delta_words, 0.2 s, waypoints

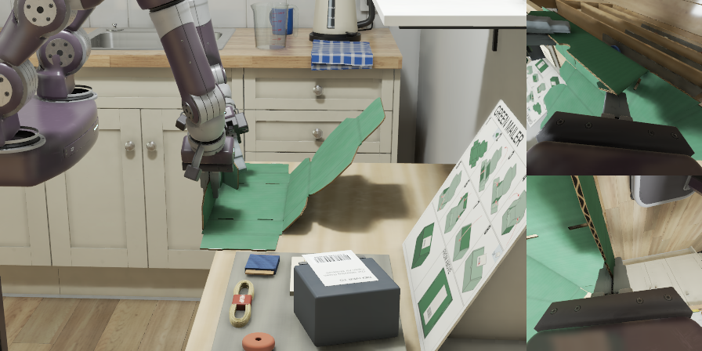R -105 538 1628, 1 88 48, -100 -2 7, 7. L -55 536 1768, 29 72 -62, 6 64 77, 0. Base. Camera 1380, 0 30 95, 100 1 0

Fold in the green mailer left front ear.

R left 1 down 2 away 1 tipaway 0 close 6 L left 15 near 13 ccw 1 B500501500
